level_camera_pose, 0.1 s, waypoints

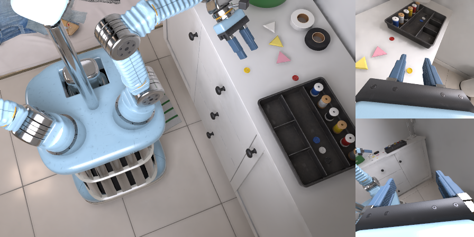R -480 958 137, 97 23 2, -1 12 -99, 94. L 217 986 647, 56 52 -64, -73 -4 -68, 40. Camera 1084, 0 92 39, 100 0 0
R380739284597523502499512401094 L554747412556552436427496432040

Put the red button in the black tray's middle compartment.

R380740284597523502499512401094 L572750407543574448423499436040
